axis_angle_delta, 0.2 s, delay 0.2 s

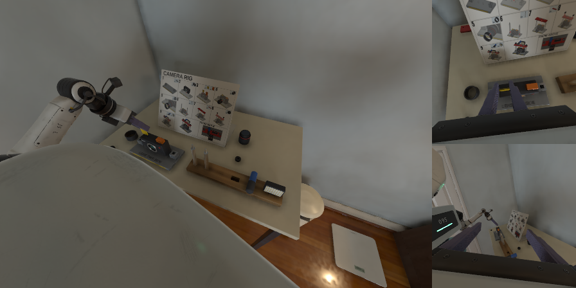R 434 -165 1195, 3 100 -7, 94 -5 -34, 128. L 313 596 940, 47 11 -87, 22 -98 0, 28. Base. Head 38 48. Camera 132 49 1360, 53 41 -74, 62 -79 0

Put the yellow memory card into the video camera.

right position: 0.0 0.0 0.0; rotation: -0.21 -0.19 -0.96 0.1
left position: 0.0 -0.1 -0.3; rotation: -0.15 0.10 -0.98 0.5; gripper: 0.0
base: 0.0 0.0 0.0
